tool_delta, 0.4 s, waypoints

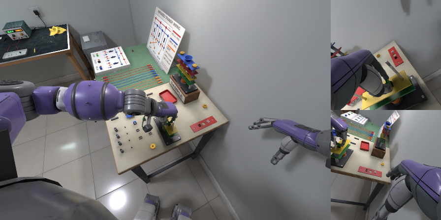R 322 404 154, -17 98 -3, -16 0 99, 96, tips 15 -12 123, 21 106 124, 4 106 125, -13 107 122. L 15 493 283, 5 100 2, -88 6 -47, 4, tips 15 -34 124, 16 -62 125, 6 -45 63, -10 -43 56. Base. Camera 605, 0 82 58, 100 0 0

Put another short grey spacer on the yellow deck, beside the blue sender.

R500500500t500500500i500500500r500500500 L483529471499506507511t500508500i499494500m500502506r500502506 B500500500
